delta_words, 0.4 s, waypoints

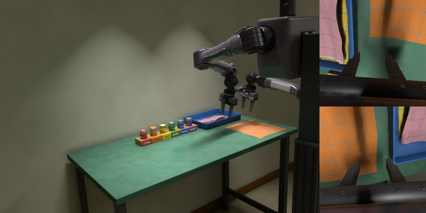R 540 487 1863, -12 98 18, -54 -21 82, 55. L 383 487 1760, -12 98 18, 54 21 -82, 53. Base. Camera 1412, -1 23 97, 100 6 0

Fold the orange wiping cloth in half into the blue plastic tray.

R right 104 down 29 near 60 tipnear 10 tipright 7 L right 102 down 28 near 61 tipnear 10 ccw 1 tipright 6 B500500500
